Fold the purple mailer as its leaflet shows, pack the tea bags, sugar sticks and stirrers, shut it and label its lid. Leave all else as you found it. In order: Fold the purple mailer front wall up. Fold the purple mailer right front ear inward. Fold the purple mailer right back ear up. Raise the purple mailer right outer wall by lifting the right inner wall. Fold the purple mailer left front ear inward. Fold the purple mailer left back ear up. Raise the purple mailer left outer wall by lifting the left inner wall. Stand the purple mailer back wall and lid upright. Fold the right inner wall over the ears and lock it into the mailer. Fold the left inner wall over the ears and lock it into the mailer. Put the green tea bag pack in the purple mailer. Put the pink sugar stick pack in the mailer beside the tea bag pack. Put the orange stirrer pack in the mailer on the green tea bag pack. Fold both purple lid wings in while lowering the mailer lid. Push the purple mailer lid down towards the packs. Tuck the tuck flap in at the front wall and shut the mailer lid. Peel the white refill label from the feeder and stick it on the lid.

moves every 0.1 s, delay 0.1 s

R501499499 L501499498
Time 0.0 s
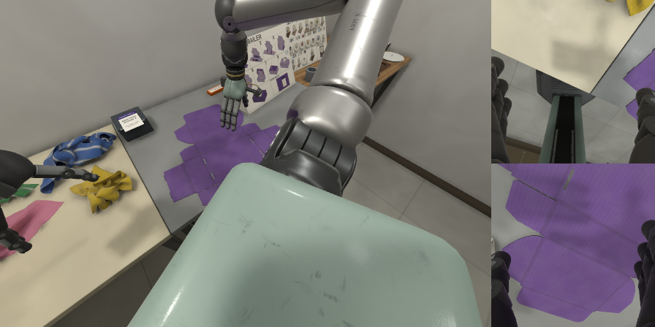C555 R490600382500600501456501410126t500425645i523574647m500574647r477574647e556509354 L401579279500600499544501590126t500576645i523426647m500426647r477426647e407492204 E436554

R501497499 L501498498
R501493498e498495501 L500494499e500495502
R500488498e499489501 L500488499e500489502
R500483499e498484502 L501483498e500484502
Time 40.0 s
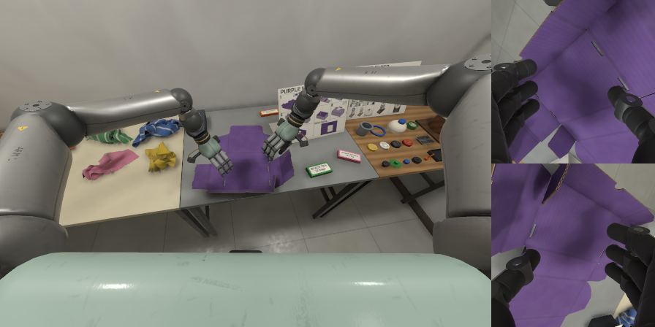C556 R528636355466591476427458446067t500457645i523541647m500541647r477541647e594538313 L470649343537590476436543564071t500545645i523457647m500456647r477457647e398558310 E500556

R487520498508474492500 L490492465493475487500
R490522498509474492500 L490495465494475486500
R491523498510473493500e467506508 L491498466495475486500t500498500i500502500m500502500r500502500
R493523498511474495500e478509505 L494507469495476487500t500497500m500501500r500501500
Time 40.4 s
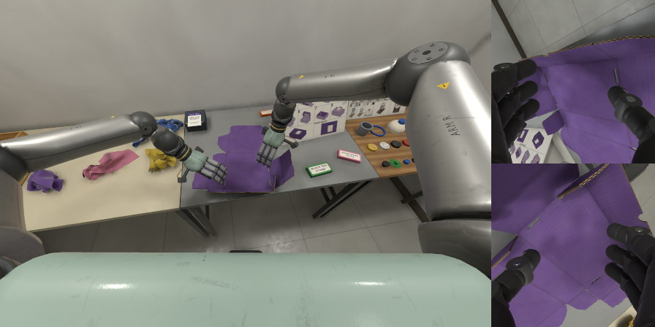C556 R523645355488597478451475417067t500457645i523541647m500541647r477541647e575536319 L466645328561579488428561532071t500545645i523457647m500456647r477457647e374563289 E500556

R496524498511474496500e485513504 L497517472493476488500t500490499i500505500m500505500r500505500
R498524498511474497500e492513503 L497524478492478489500t500499500i500501500m500501500r500501500
R498526498510476498500e495519502 L496529483493481491500t500492500i500505500m500505500r500505500
R499529499508482499500e497521502 L492531491496489494500t500503500i500499500m500500499r500499500
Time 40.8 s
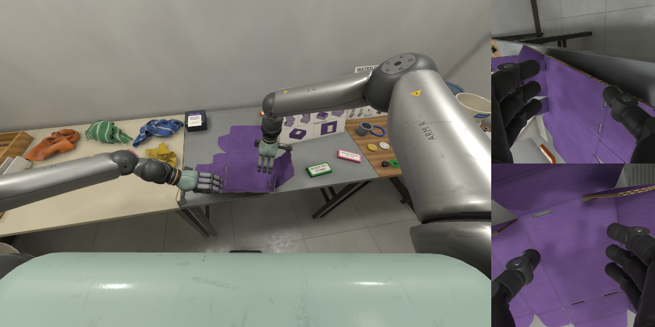C556 R521656355499600492487492401067t500457645i523541647m500541647r477541647e569541321 L464653318574567504433574500063t500540645i523460647m500459647r477460647e363568270 E500556

R499533498505489500500 L489530498498495497500i500499500m500499500r500499500
R500534499503495500500 L492521502t500504500m500498500
R501532499e494526499 L496512501
R501525499e498527498
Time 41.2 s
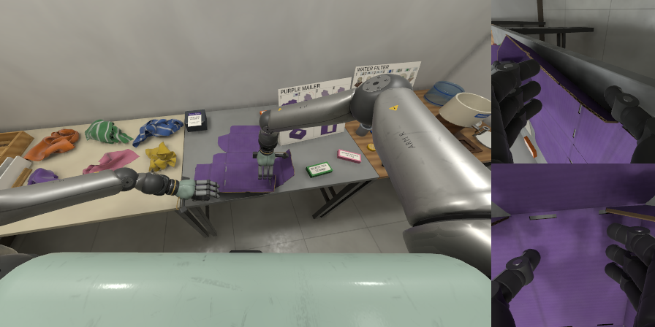C556 R520670355501600498501498400067t500457645i523541647m500541647r477541647e567550321 L461664317577564508437577493065t500542645i523459647m500459647r477459647e362573266 E500556

R501518498
R501511498
R501510498
hold
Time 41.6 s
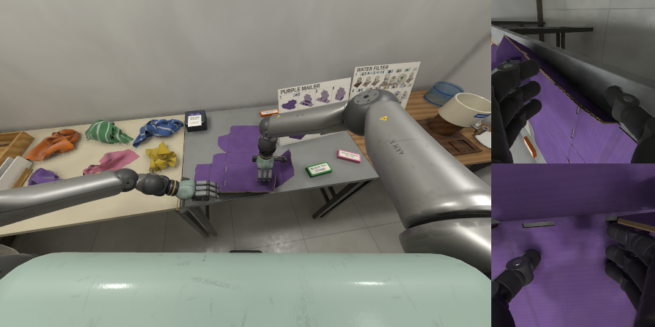C556 R520676356500600499501499400066t500457645i523541646m500541646r477541646e566557322 L460665318577564508437577493066t500542645i523459647m500459647r477459647e362573267 E500556

R501510498
Rr500499501 L501500501
hold
Rm500499501
Ri500499501
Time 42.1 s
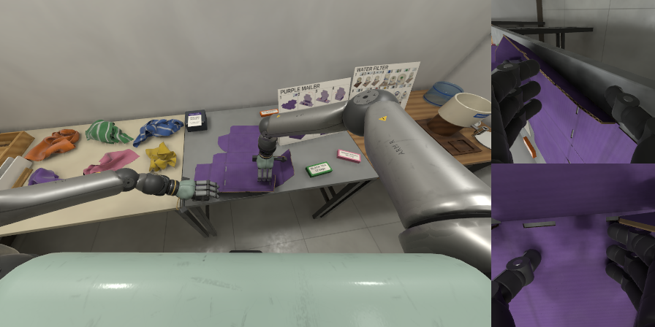C556 R520676356500600499501499400066t500458645i523542646m500542646r477542646e566557322 L460665318577564508437577493066t500542645i523459647m500459647r477459647e362573267 E500556

L501500501
Rr500498501 L502500501
hold
Rr500498501
Ri500498500
hold
R501511497m500498501 L502501509
